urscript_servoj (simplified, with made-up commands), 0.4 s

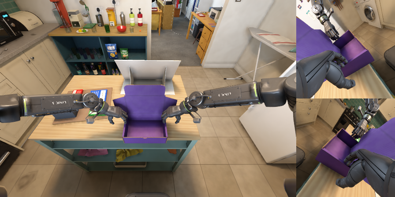R joints 100 39 -137 98 -34 22 108, 469 -120 947, 1 2 -100, 12 99 2, 50, tips 12 8 104, 18 72 106, 5 68 103, -11 71 102, -23 73 92. L joints 89 51 -120 98 -56 33 119, 465 160 947, 0 -3 -100, -14 99 -3, 50, tips 13 -8 104, 20 -73 105, 4 -69 104, -11 -71 102, -23 -73 92. Torso joints 825. Base. Head 0 47. Camera 125 1 1496, 69 0 -73, 0 -100 0
right: servoj([1.7539, 0.6739, -2.3967, 1.7177, -0.6017, 0.3769, 1.8768])
right: rq_move(97)
right: set_thumb([0.012, 0.008, 0.104])
right: set_index([0.018, 0.072, 0.106])
right: set_middle([0.005, 0.068, 0.103])
right: set_ring([-0.011, 0.071, 0.102])
right: set_little([-0.023, 0.073, 0.092])
left: servoj([1.5540, 0.8880, -2.0903, 1.7171, -0.9824, 0.5731, 2.0768])
left: rq_move(97)
left: set_thumb([0.013, -0.008, 0.104])
left: set_index([0.020, -0.073, 0.105])
left: set_middle([0.004, -0.069, 0.104])
left: set_ring([-0.011, -0.071, 0.102])
left: set_little([-0.023, -0.073, 0.092])
set_torso([0.825])
set_base([0.000, 0.000, 0.0000])
set_head([0.0009, 0.8191])

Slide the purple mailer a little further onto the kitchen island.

right: servoj([1.7929, 0.7419, -2.2996, 1.6625, -0.6831, 0.5540, 2.0195])
right: rq_move(91)
right: set_middle([0.003, 0.074, 0.108])
right: set_ring([-0.011, 0.071, 0.101])
left: servoj([1.6234, 0.8843, -2.0539, 1.6425, -0.9247, 0.6995, 2.0970])
left: set_index([0.017, -0.069, 0.106])
left: set_middle([0.003, -0.072, 0.106])
left: set_little([-0.023, -0.073, 0.091])
set_torso([0.822])
set_base([0.000, 0.000, -0.0003])
